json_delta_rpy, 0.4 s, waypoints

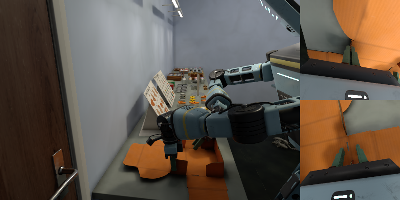R 472 -136 20, 56 1 -83, 0 -100 -1, 36. L 578 97 40, -10 0 -99, -1 -100 1, 2. Base. Camera 558 873 552, 14 -95 -27, -99 -13 -4

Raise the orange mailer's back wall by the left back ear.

{"right": {"position": {"x": 0.1, "y": -1.2, "z": -7.1}, "rotation": {"roll": -0.4, "pitch": -0.9, "yaw": 0.3}}, "left": {"position": {"x": -12.8, "y": 1.8, "z": 13.0}, "rotation": {"roll": -0.4, "pitch": -16.1, "yaw": 0.2}, "grip": 0.00}, "base": {"forward": -0.7, "left": 0.3, "turn_left": 0.0}}
